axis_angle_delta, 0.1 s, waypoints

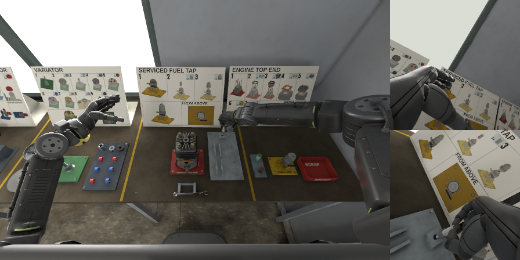R 586 -139 85, 0 0 -100, 86 50 0, 1, tips 15 28 90, 16 46 92, 5 37 55, -9 35 49, -18 34 45. L 504 255 299, 38 -90 -22, -92 -35 -17, 81, tips 13 10 103, 18 -89 104, 3 -89 105, -11 -90 102, -24 -88 86. Base. Head 0 53. Camera 128 0 673, 60 0 -80, 0 -100 0

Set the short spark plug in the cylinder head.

right position: -2.7 3.5 8.7; rotation: -0.01 -0.02 1.00 5.6; gripper: 0.0; thumb: 0.1 0.4 -0.2; index: 0.1 -0.4 -0.2; middle: 0.0 0.0 0.1; ring: 0.1 -0.1 0.1; little: 0.0 0.0 0.0
left position: 0.0 0.0 0.0
base: 0.0 0.0 0.0
head: -0.2 0.0
